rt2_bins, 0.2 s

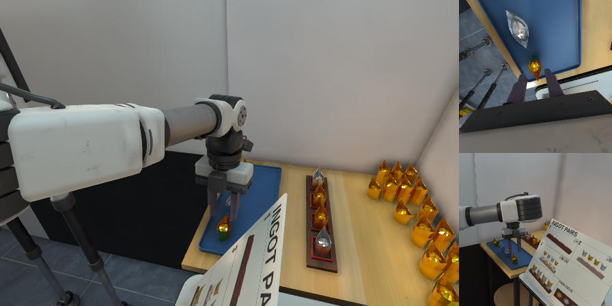R 642 98 827, -2 -14 -99, 99 -15 0, 37. Base. Camera 754 -297 1233, -20 83 -53, 98 22 -2

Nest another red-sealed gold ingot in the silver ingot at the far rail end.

0 127 127 116 128 128 131 168 128 128 128
